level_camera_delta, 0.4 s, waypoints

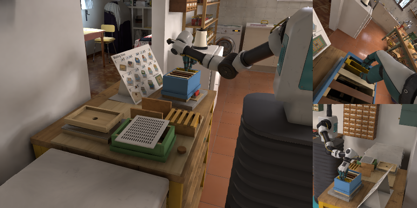R 193 405 1396, 0 100 2, 50 -2 87, 17, tips 14 31 124, 24 63 125, 6 64 125, -11 43 56, -22 42 51. Base. Camera 572, 1 42 91, 100 -1 0

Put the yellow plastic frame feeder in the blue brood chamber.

R498500501500500500486t501512497i499495498m500494497r500499500l501500500 B500500500
